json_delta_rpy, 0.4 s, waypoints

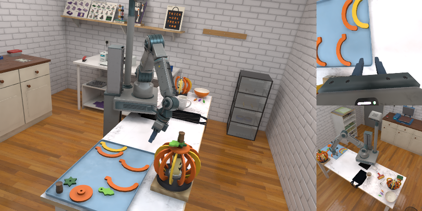R 155 -505 98, -33 -5 -94, 26 95 -14, 33. Base. Camera 138 -1582 738, 3 92 -38, 99 2 11

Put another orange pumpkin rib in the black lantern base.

{"arm": {"position": {"x": -82.0, "y": -138.7, "z": -38.4}, "rotation": {"roll": 8.2, "pitch": 0.3, "yaw": -3.2}}, "base": {"forward": -0.1, "left": 0.0, "turn_left": 0.0}}
